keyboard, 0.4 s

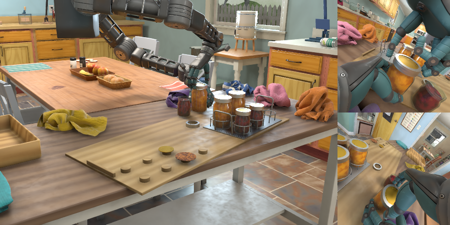R 142 363 1589, 0 100 0, -70 0 -71, 81, tips 15 -1 124, 24 94 125, 6 94 125, -10 40 66. L 142 443 1593, -21 55 -81, -97 1 26, 67, tips 15 -7 125, 21 -88 126, 4 -89 126, -13 -85 122. Base. Camera 496, 0 30 95, 100 -1 0

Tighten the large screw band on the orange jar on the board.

R> a1 r1 w1 x31 thumb 0 7 0 index 0 -9 0 middle 1 -7 0 L> x15
